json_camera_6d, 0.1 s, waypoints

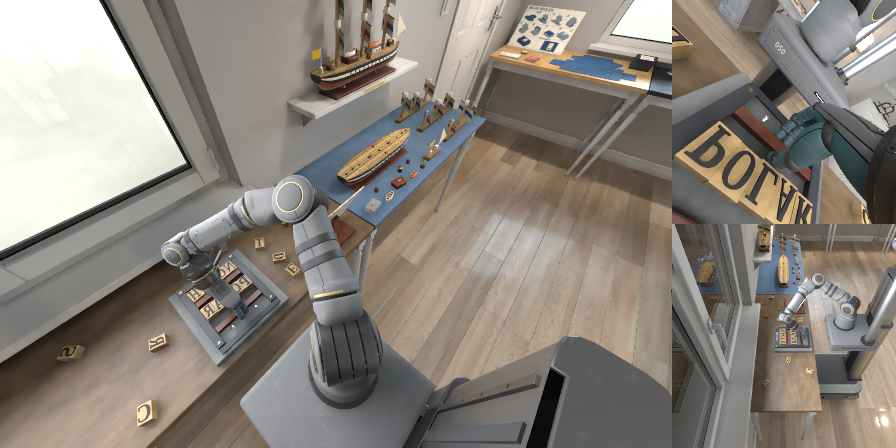R -259 226 677, 1 67 75, 76 48 -44, 20, tips 12 23 105, 18 56 105, 4 55 105. Base. Head -48 50. Camera 697, 0 -65 -76
{"arm": {"position": [-0.259, 0.226, 0.677], "rotation": [0.654, -0.570, 0.498, 0.756, 0.481, -0.444], "gripper": 0.020, "thumb": [0.012, 0.023, 0.105], "index": [0.018, 0.056, 0.105], "middle": [0.004, 0.055, 0.105]}, "base": [0.000, 0.000, 0.000], "head": [-0.843, 0.865]}

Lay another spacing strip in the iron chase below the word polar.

{"arm": {"position": [-0.249, 0.223, 0.659], "rotation": [0.651, -0.562, 0.510, 0.759, 0.473, -0.447], "gripper": 0.021, "thumb": [0.011, 0.022, 0.105], "index": [0.018, 0.055, 0.105], "middle": [0.004, 0.055, 0.105]}, "base": [0.000, 0.001, 0.000], "head": [-0.829, 0.861]}
